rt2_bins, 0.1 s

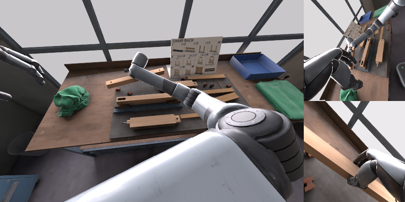R 697 -161 112, 0 -1 -100, 100 -4 0, 32, tips 17 21 124, 26 69 125, 6 70 125, -15 70 121. L 411 200 442, -1 0 -100, -45 89 1, 56, tips 16 -10 124, 27 -82 125, 6 -83 125, -16 -82 121. Base. Head -24 55. Camera 117 -30 630, 52 -23 -82, -41 -91 0

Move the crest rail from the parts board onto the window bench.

0 122 146 130 128 128 148 210 128 128 128 128 128 128 128 128 128 128 128 128 128 128 128 128 128 128 106 128 128 128 128 128 128 128 128 128 128 128 128 128 128 128 128 128
